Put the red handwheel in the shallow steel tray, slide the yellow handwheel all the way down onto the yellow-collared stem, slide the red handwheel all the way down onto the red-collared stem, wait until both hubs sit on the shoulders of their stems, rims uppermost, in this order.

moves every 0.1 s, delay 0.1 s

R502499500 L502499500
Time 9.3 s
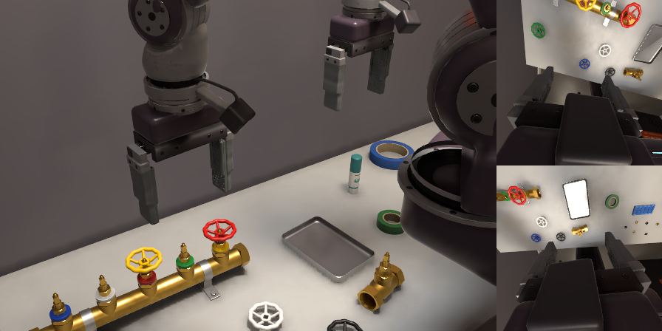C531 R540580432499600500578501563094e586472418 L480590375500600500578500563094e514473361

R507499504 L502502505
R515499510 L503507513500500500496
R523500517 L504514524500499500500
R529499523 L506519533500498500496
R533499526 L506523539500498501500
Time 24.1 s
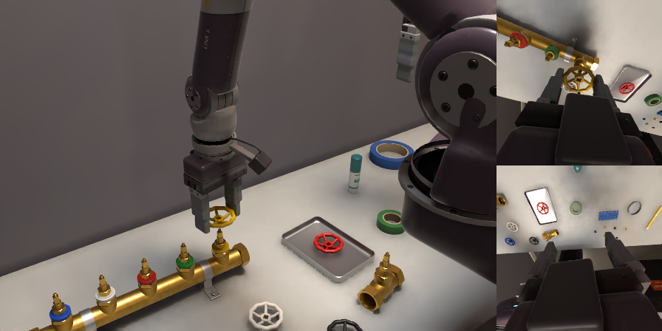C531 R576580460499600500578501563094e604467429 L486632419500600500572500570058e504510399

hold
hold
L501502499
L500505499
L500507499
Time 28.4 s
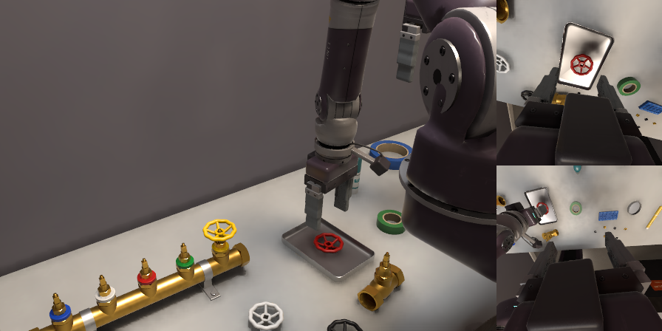C531 R576580460499600500578501563094e604468429 L537646438500600499572501570076e540522419

L502517499
hold
L500500499
hold
hold
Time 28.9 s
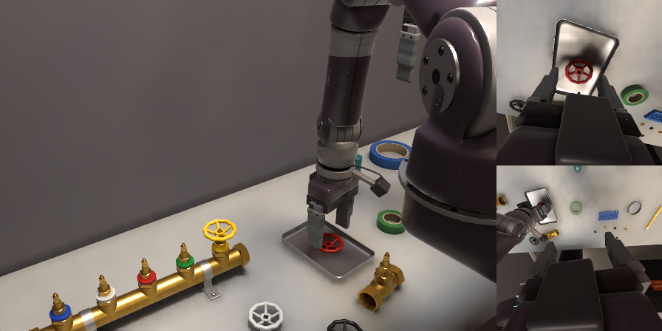C531 R576580460499600500578501563094e604467429 L538655438500600500572500570076e540530421

hold
hold
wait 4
L501506499500500500491
L501513499
L500514498
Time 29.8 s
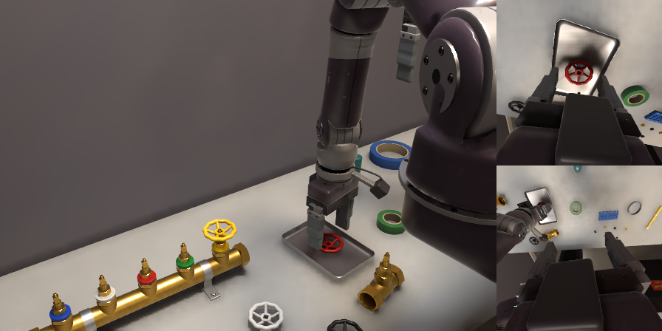C531 R576580460499600500578501563094e604468429 L538658438500600500572500570067e540532421

L500511499
L500508499
L500506499
hold
hold
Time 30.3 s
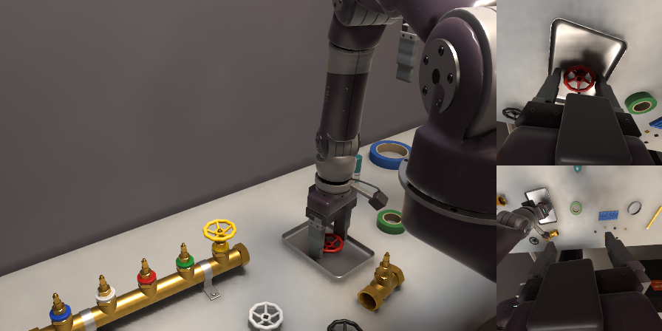C531 R576580460499600500578501563094e604467429 L538662438500600500572500570067e540536421

hold
hold
L501499499500500500480
hold
hold
hold
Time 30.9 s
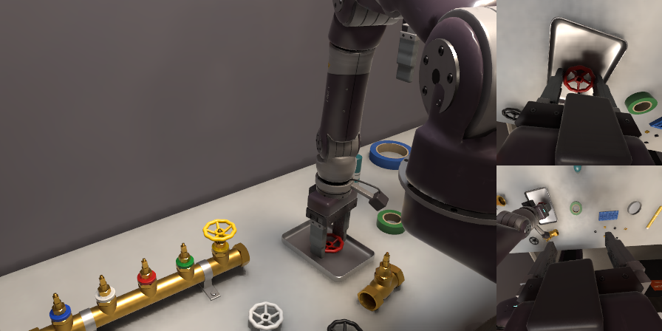C531 R576580460499600500578501563094e604468429 L538662438500600500572500570058e540537421

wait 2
L500493499
L500485499
L499476499
L498469498
L494460496
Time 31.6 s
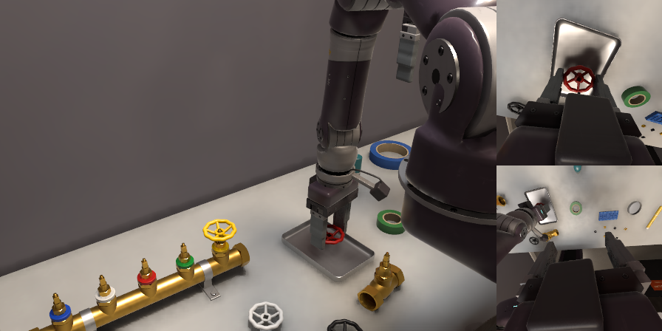C531 R576580460499600500578501563094e604467429 L538653438500600500572500570058e540528420

L488453493
L480453490
L472456486
L464464482
L458472479
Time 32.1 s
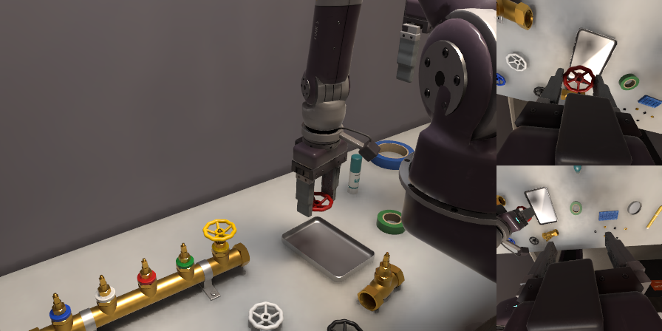C531 R576580460499600499578501563094e604468429 L528632434500600500572500569058e535510414

L454480477
L452486477
L450491477
L450495476
L449498475
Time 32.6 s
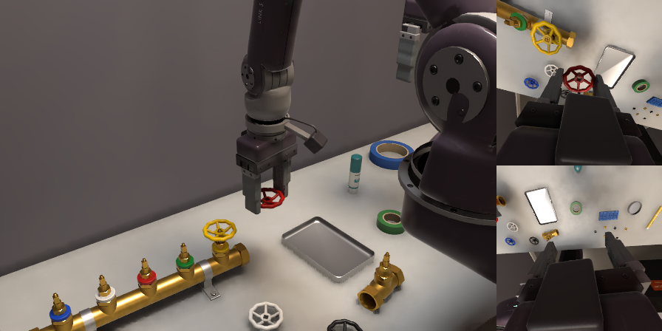C531 R576580460499600500578501563094e604468429 L504624423501600500572499570058e518501403

L449500475
L450500475
L450500476
L450502476
L450504476
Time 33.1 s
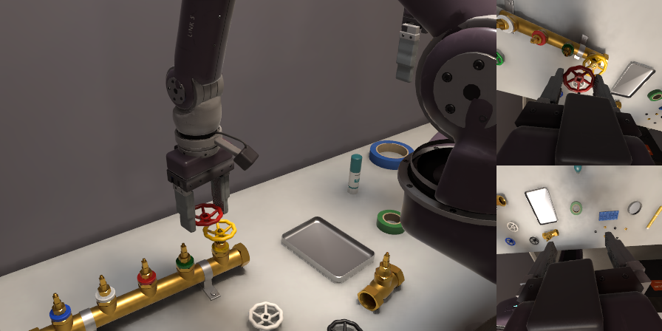C531 R576580460499600500578501563094e605467429 L475625409501600500572500569058e499504390

L452507477
L457510479500500501500
L469513485
L482515491
L493510496
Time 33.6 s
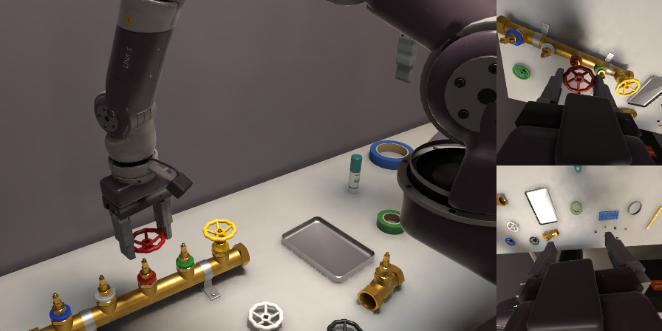C531 R575580460499600500578501563094e605467429 L457631401501600500572500569058e488514383

hold
hold
hold
L500502499
L500505499
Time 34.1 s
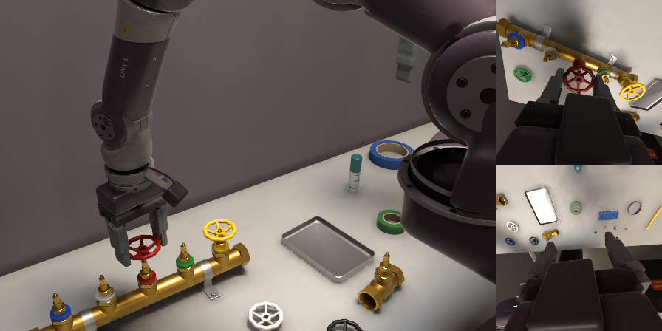C531 R576580460499600500578501563094e604467429 L456632400500600500572500569058e487515382

L500506500
L500505500
L501504500
L502503499
L502502499
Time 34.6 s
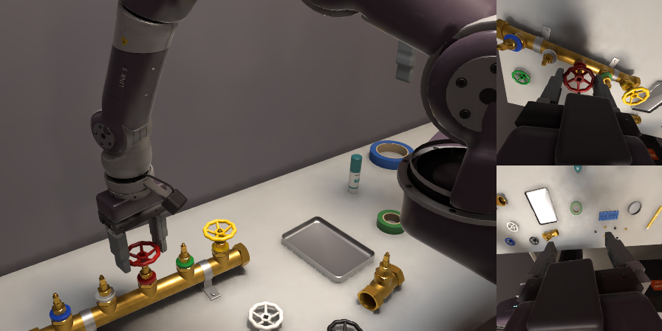C531 R575580460499600500578501563094e604467429 L456635400500600500572500569058e487518383

L501501500
L501502500
hold
L500501500
hold
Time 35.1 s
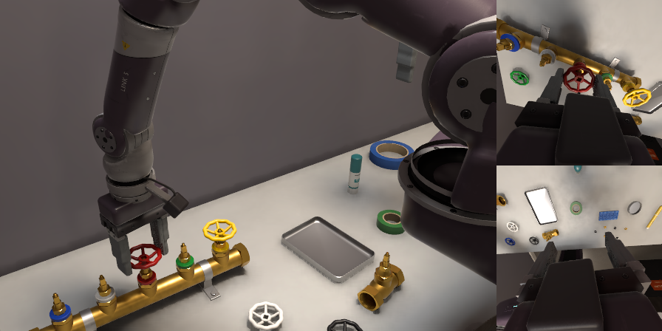C531 R575580460499600500578501563094e604468429 L456637400500600500572500569058e487519383

hold
L500501499
L500503499
L500504499
L500503499
L500502500
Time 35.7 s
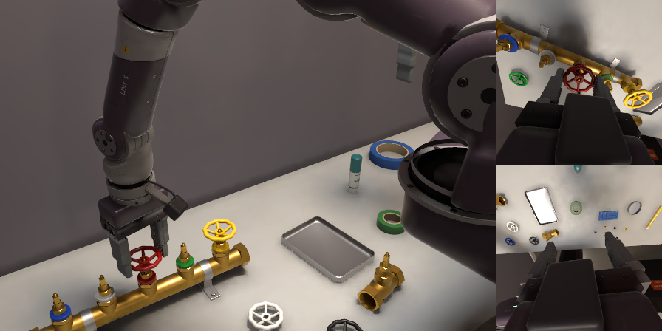C531 R576580460499600500578501563094e604467429 L456638400500600500572500569058e486520383

L500501500500500500518
hold
L501500499
hold
hold
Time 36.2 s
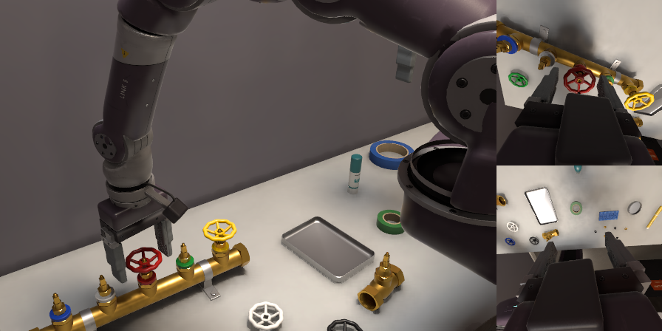C531 R575580460499600500578501563094e604468429 L456639400500600500572500569076e486521383

hold
hold
L501491500
L501482500500500500506
L503471498
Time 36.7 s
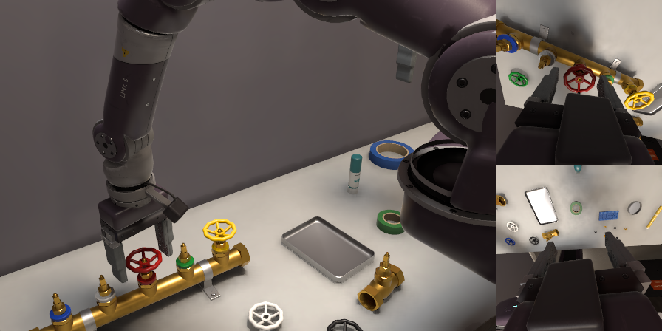C531 R575580460499600500578501563094e604467429 L456636400500600500572500569076e487517383

L506465495500500500511
L509464491
L512468488500500500503
L512476489
L510484491
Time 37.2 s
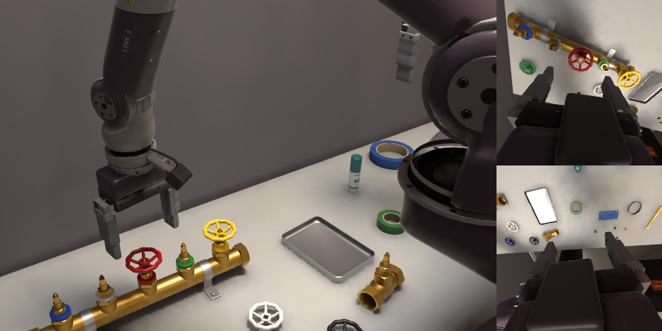C531 R576580460499600500578501563094e604467429 L459622397499600500572500569094e491504379

L506492495
hold
L501499499
hold
hold
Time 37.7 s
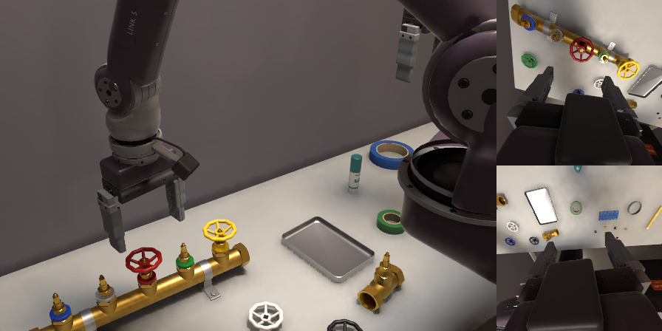C531 R575580460499600500578501563094e604468429 L461618395500600500572500569094e493500378

hold
hold
hold
hold
hold
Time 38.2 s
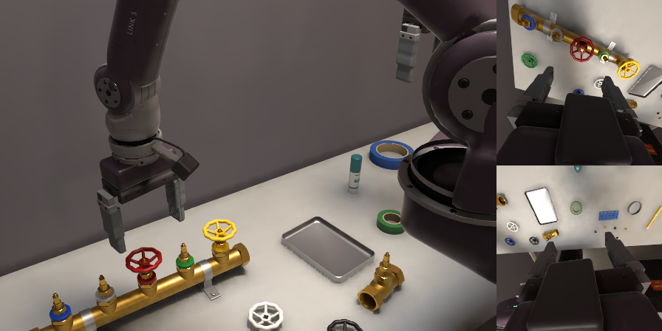C531 R576580460499600500578501563094e604467429 L461618395500600500572500569094e493500378

hold
hold
hold
hold
hold
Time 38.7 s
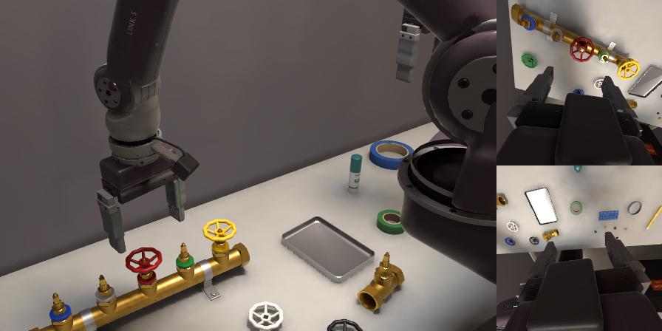C531 R576580460499600500578501563094e604467429 L461618395500600500572500569094e493500378

hold
hold
hold
hold
hold
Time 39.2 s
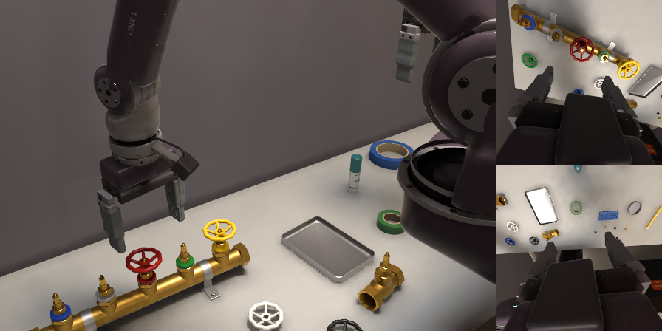C531 R576580460499600500578501563094e604467429 L461618395500600500572500569094e493500378

hold
hold
hold
hold
hold
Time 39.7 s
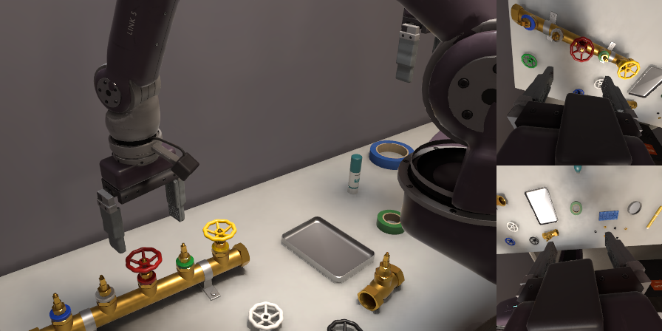C531 R576580460499600500578501563094e604467429 L461618395500600500572500569094e493500378

done
